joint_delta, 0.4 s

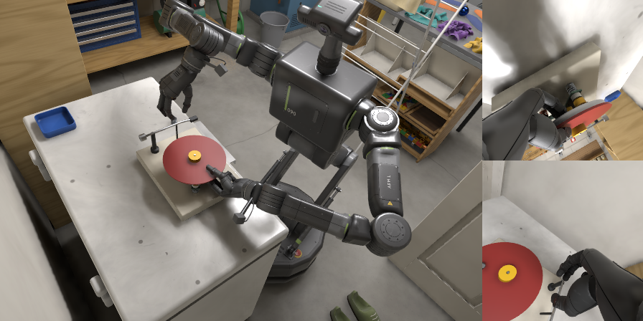R joints 127 59 -89 124 -97 95 -106, 429 -234 1078, 0 0 -100, 98 -19 0, 30, tips 15 24 124, 24 69 125, 6 69 125, -10 40 66, -22 39 59. L joints 79 39 -85 109 114 -27 139, 445 -80 957, 5 -96 26, 0 26 97, 10, tips 15 -36 124, 23 -61 125, 6 -61 125, -10 -43 56, -22 -41 51. Torso joints 224. Base. Camera 914 362 1756, -54 -38 -75, -67 74 10

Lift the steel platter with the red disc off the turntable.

R500500500501500500501500t500500500i500500499m500500500r499500500l500500500 L535504517515511490538490t508453468i496529485m499526485r500500500l501501501
